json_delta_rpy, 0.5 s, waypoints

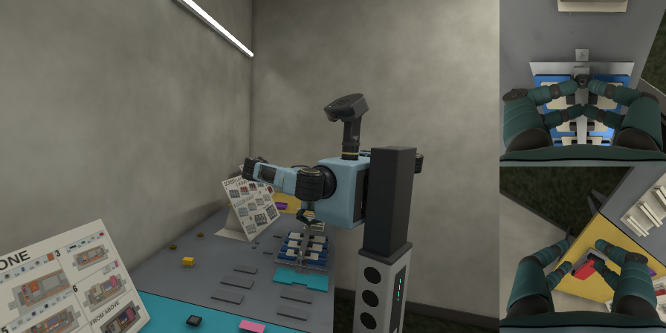R 314 -479 160, 16 -7 -99, 43 90 0, 34, tips 19 -25 131, 19 25 131, -19 25 131, -19 -25 131. L 258 -64 63, 0 0 -100, -88 -48 0, 11, tips 19 14 110, 19 -14 109, -19 -6 108, -19 6 108. Base. Camera -434 984 521, 72 -68 -15, -69 -73 2

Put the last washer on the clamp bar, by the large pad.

{"right": {"position": {"x": 0.1, "y": 0.1, "z": 0.0}, "rotation": {"roll": -0.1, "pitch": 0.0, "yaw": 0.0}, "thumb": {"thumb_x": 0.0, "thumb_y": 0.3, "thumb_z": -0.1}, "index": {"index_x": 0.0, "index_y": -0.4, "index_z": -0.3}, "middle": {"middle_x": 0.0, "middle_y": 0.3, "middle_z": 0.1}, "ring": {"ring_x": 0.0, "ring_y": -0.3, "ring_z": 0.1}}, "left": {"position": {"x": -1.2, "y": 5.9, "z": -2.7}, "grip": 0.00, "thumb": {"thumb_x": 0.0, "thumb_y": -5.0, "thumb_z": -3.6}, "index": {"index_x": 0.0, "index_y": 7.3, "index_z": -4.8}, "middle": {"middle_x": 0.0, "middle_y": 3.9, "middle_z": -2.8}, "ring": {"ring_x": 0.0, "ring_y": -3.9, "ring_z": -2.8}}, "base": {"forward": 0.3, "left": 0.0, "turn_left": 0.0}}
